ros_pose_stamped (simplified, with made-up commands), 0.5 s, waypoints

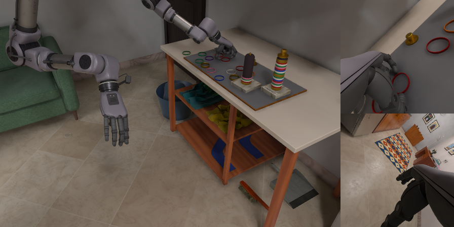R 298 -289 766, -8 -23 -97, 89 -46 3, 96, tips 15 -12 123, 26 105 124, 5 106 125, -16 106 122, -40 102 103. L 321 569 679, 2 2 -100, -66 -75 -3, 33, tips 15 -13 111, 24 -79 112, 5 -43 74, -11 -40 66, -27 -38 59. Base. Camera 855 -779 1363, -45 66 -59, 84 54 -4
right_pose: {position: {x: 0.2985, y: -0.2885, z: 0.7655}, orientation: {x: 0.850, y: 0.512, z: -0.095, w: 0.078}}
right_gripper: {position: 0.0960}
right_thumb: {thumb_x: 0.0150, thumb_y: -0.0121, thumb_z: 0.1231}
right_index: {index_x: 0.0259, index_y: 0.1055, index_z: 0.1244}
right_middle: {middle_x: 0.0050, middle_y: 0.1064, middle_z: 0.1253}
right_ring: {ring_x: -0.0161, ring_y: 0.1063, ring_z: 0.1217}
right_little: {little_x: -0.0397, little_y: 0.1021, little_z: 0.1032}
left_pose: {position: {x: 0.3215, y: 0.5686, z: 0.6786}, orientation: {x: -0.935, y: 0.354, z: -0.005, w: 0.013}}
left_gripper: {position: 0.0329}
left_thumb: {thumb_x: 0.0154, thumb_y: -0.0133, thumb_z: 0.1110}
left_index: {index_x: 0.0238, index_y: -0.0791, index_z: 0.1122}
left_middle: {middle_x: 0.0050, middle_y: -0.0432, middle_z: 0.0742}
left_ring: {ring_x: -0.0113, ring_y: -0.0400, ring_z: 0.0660}
left_little: {little_x: -0.0270, little_y: -0.0375, little_z: 0.0595}
base: {forward: 0.0000, left: 0.0000, turn_left: 0.000}

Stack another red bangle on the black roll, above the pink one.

right_pose: {position: {x: 0.2988, y: -0.2883, z: 0.7656}, orientation: {x: 0.852, y: 0.508, z: -0.099, w: 0.074}}
right_thumb: {thumb_x: 0.0150, thumb_y: -0.0120, thumb_z: 0.1231}
right_index: {index_x: 0.0259, index_y: 0.1054, index_z: 0.1244}
right_middle: {middle_x: 0.0050, middle_y: 0.1063, middle_z: 0.1253}
right_ring: {ring_x: -0.0161, ring_y: 0.1062, ring_z: 0.1218}
right_little: {little_x: -0.0397, little_y: 0.1020, little_z: 0.1032}
left_pose: {position: {x: 0.3222, y: 0.5682, z: 0.6743}, orientation: {x: -0.935, y: 0.355, z: 0.000, w: 0.001}}
left_gripper: {position: 0.0328}
left_thumb: {thumb_x: 0.0155, thumb_y: -0.0132, thumb_z: 0.1109}
left_index: {index_x: 0.0236, index_y: -0.0796, index_z: 0.1122}
left_middle: {middle_x: 0.0050, middle_y: -0.0432, middle_z: 0.0743}
left_ring: {ring_x: -0.0113, ring_y: -0.0400, ring_z: 0.0661}
base: {forward: 0.0001, left: -0.0001, turn_left: 0.000}
